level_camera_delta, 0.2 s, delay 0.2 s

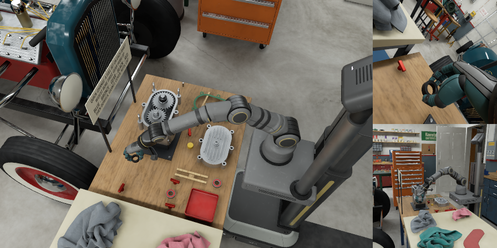R -212 1171 621, -1 100 0, -100 -1 2, 28, tips 13 18 104, 21 59 105, 5 59 105. Base. Camera 2028, 1 83 56, 100 -1 0

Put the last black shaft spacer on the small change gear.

R536403542500511499485t501516496i499492498m500492498 B500500500
